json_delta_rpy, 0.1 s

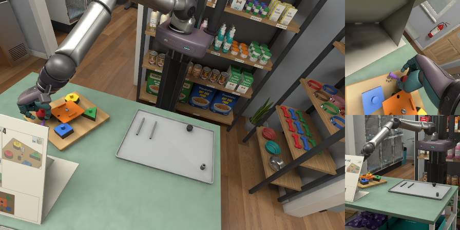R 744 -256 72, 1 1 -100, 54 -84 -1, 17, tips 15 25 124, 15 69 125, 7 43 74, -10 40 66, -22 39 60. Base. Camera 997 253 633, -69 -11 -72, -36 91 21

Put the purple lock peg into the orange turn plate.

{"arm": {"grip": 0.18}}
